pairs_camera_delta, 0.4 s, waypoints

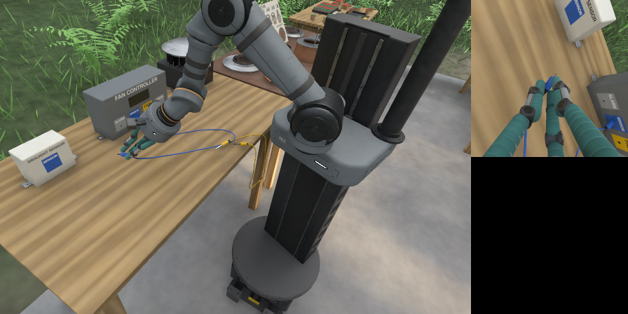R -329 -17 842, -72 47 51, -69 -59 -42, 15. Base. Camera 1477, 8 -75 -66

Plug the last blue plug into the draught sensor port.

position x=-81 y=+36 z=-35 rotation rx=-0.2 ry=+8.1 rz=+12.1 grip=-15 | base forward=+0 left=+0 turn_left=+0.0
